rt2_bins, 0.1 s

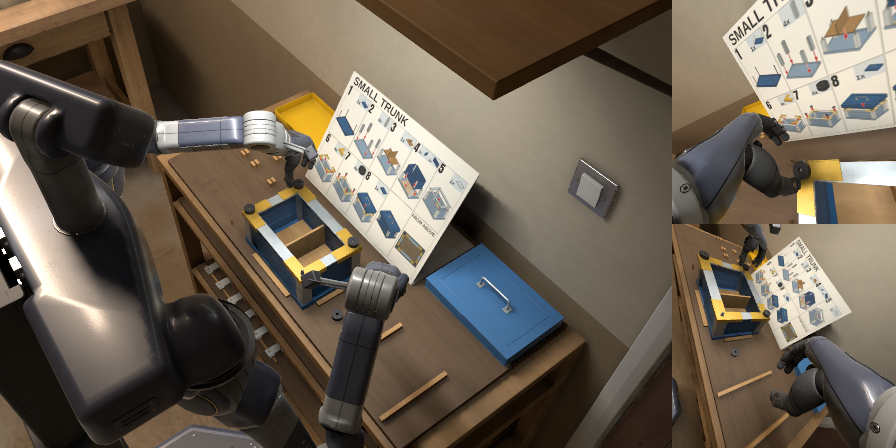R 412 -147 219, 0 0 -100, 77 63 0, 34, tips 15 22 124, 23 71 126, 7 72 125, -10 40 66, -21 39 59. L 539 282 139, 0 0 -100, -91 -42 0, 58, tips 13 -8 124, 24 -80 126, 6 -80 125, -10 -40 66, -21 -39 60. Base. Camera -33 -646 1222, 38 53 -76, 81 -59 0

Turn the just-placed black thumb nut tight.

0 128 128 128 128 128 128 164 128 128 128 128 128 128 128 128 128 128 128 128 128 128 128 132 128 128 128 128 128 116 128 127 128 128 128 128 128 128 128 128 128 128 128 128 128 128 128 128
